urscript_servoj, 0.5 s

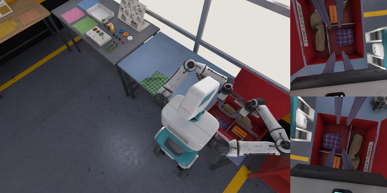R joints 113 53 -114 109 -67 74 -38, 418 -199 178, -7 21 -97, 100 -3 -8, 28. L joints 114 1 -113 82 126 -67 -23, 423 -74 183, -9 -14 -99, -100 3 8, 28. Torso joints 395. Base. Camera -379 -138 1489, 30 39 -87, 69 -72 -8
servoj([1.9809, 0.9172, -1.9895, 1.8945, -1.1664, 1.2958, -0.6680]) # right
rq_move(200) # right
servoj([1.9889, 0.0250, -1.9802, 1.4369, 2.1996, -1.1650, -0.3928]) # left
rq_move(200) # left
set_torso([0.395])
set_base([0.000, 0.000, 0.0000])

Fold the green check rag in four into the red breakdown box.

servoj([1.9663, 0.9554, -1.9679, 1.9158, -1.1393, 1.2593, -0.6858]) # right
rq_move(184) # right
servoj([2.0267, 0.1176, -1.9997, 1.5681, 2.1669, -1.1430, -0.3676]) # left
rq_move(164) # left
set_torso([0.394])
set_base([0.000, 0.000, 0.0003])
